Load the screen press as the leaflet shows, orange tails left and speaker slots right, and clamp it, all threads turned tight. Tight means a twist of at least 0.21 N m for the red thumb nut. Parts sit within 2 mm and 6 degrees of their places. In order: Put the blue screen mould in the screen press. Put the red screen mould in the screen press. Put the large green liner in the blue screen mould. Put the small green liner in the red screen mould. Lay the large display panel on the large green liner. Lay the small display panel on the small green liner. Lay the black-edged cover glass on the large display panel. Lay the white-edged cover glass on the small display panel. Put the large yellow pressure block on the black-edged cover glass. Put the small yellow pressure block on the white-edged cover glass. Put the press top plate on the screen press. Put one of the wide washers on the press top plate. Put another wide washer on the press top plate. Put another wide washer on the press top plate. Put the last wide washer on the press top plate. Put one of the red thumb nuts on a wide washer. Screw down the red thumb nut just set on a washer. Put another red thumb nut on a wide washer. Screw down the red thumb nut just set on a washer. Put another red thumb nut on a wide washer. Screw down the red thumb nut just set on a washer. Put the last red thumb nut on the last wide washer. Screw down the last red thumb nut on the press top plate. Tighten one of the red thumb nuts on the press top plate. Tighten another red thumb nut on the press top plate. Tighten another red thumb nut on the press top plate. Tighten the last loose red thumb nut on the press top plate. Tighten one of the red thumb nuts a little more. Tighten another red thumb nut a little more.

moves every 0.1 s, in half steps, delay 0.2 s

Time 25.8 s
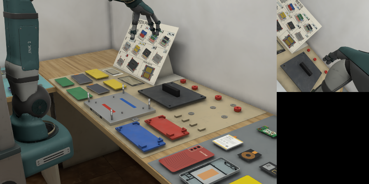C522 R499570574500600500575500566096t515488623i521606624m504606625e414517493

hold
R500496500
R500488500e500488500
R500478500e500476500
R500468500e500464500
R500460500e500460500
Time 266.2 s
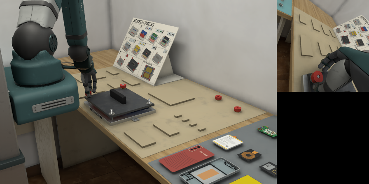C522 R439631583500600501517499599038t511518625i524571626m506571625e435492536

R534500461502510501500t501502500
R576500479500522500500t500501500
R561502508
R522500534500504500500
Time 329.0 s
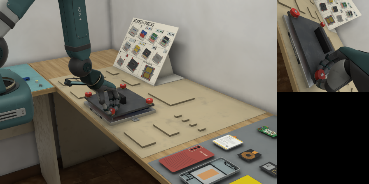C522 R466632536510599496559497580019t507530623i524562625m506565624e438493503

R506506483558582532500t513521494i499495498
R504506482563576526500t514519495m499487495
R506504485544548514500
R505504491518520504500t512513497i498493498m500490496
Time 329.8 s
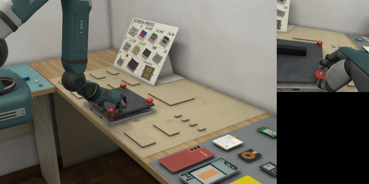C522 R466631535493586550599498516020t507531622i525564625m507567625e446500505

R502498505467468490500m500505500
R502496511446438480500
R500496513440422471500t502498500i500502500m500501500
R496496511447418465500t504498501i499502500m500498500
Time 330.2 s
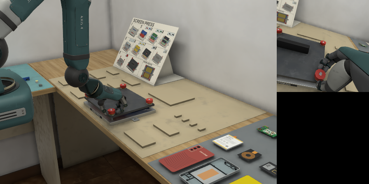C522 R467631535491594534595497532028t507527622i525567625m506572625e444497503

R493498508454416457500t506498502i499502501
R490500505461414449500
R489502502470418442500t504499501
R487504501477426440500
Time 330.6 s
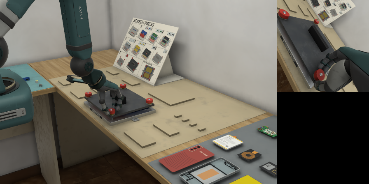C522 R467631535513599495556497583031t512524624i524569625m506571625e438492502

R491504501487454461500
R496502500495484485500
Ri500501500
hold
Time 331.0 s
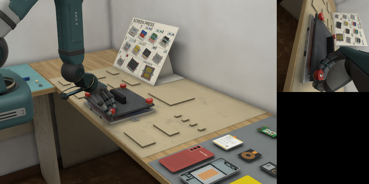C522 R466631536548587494515499599031t515524624i524569625m506570625e438495507

R500498500t500498500i500502500m500501500
R500480500i500503500
R495462507502498501500i500502500
R480460531502490501500
R463468559500482500500
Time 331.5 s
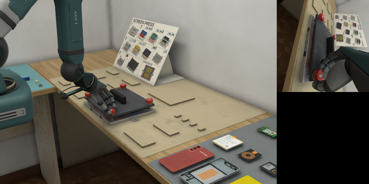C522 R466629536548587494515499599034t515523624i524571625m506571625e437494506

R453482576500478500500i500499500
R448494583500476500500
R445500586500476500500
R442500587500476500500
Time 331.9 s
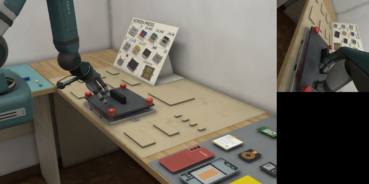C522 R459623547549587500503498600035t515522624i524572625m506571625e428488506

R442500587502478501500
R443500585502480501500
R449504575502482501500
R456510562500486500500
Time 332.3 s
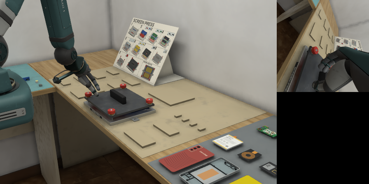C522 R448623566548587508486499599034t515522624i524571625m506571625e420490512

R469524542500490500500
R481538523
R490536511502498501500
R495528502
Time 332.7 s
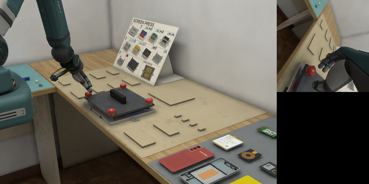C522 R440625579547587513476499597034t515522624i524571625m506571625e416494518

R498514499
hold
R500500500
hold
